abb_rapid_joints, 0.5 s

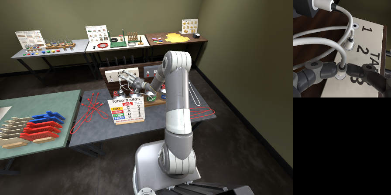R joints 11 45 10 110 -41 -72 26, 742 180 1055, 65 74 -16, -5 26 96, 11, tips 0 -19 158, 30 93 177, 0 16 160, -30 94 177. Torso joints 804. Base. Camera 16 142 1668, 62 -12 -77, -19 -98 0
MoveAbsJ [11.3,45.0,9.9,110.3,-41.0,-71.9,26.2], vmax, fine, tool0;
g_MoveTo 11.5;
Set_thumb [0.0,-19.2,158.1];
Set_index [30.3,93.1,176.5];
Set_middle [0.0,15.6,160.0];
Set_ring [-30.3,94.3,176.7];
Set_torso [804.2];
Set_base [0.0,0.0,0.0];

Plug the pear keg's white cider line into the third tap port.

MoveAbsJ [11.1,46.5,10.0,107.0,-41.9,-71.1,27.7], vmax, fine, tool0;
g_MoveTo 0.0;
Set_thumb [0.0,-11.7,154.0];
Set_index [30.3,94.4,175.9];
Set_middle [0.0,3.4,153.8];
Set_ring [-30.3,94.1,176.8];
